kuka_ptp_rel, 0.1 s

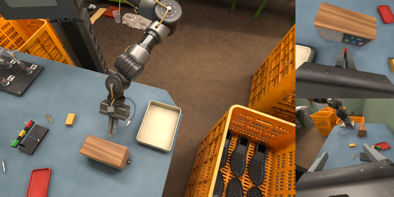R joints 45 47 -35 129 -58 5 -115, 441 -103 247, 14 90 -42, 98 -8 16, 110. L joints 63 58 -82 102 -36 -27 -84, 612 335 57, 61 -21 -77, -33 -94 0, 7. Torso joints 742. Camera 847 501 727, -50 -2 -87, 1 100 -3

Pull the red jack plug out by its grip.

R: PTP_REL {A1 0.02, A2 -0.03, A3 -0.02, A4 -0.06, A5 -0.02, A6 0.00, A7 -0.02}
L: PTP_REL {A1 2.28, A2 0.76, A3 1.03, A4 1.56, A5 -3.63, A6 0.62, A7 2.42}
L: GRIP(0.4)
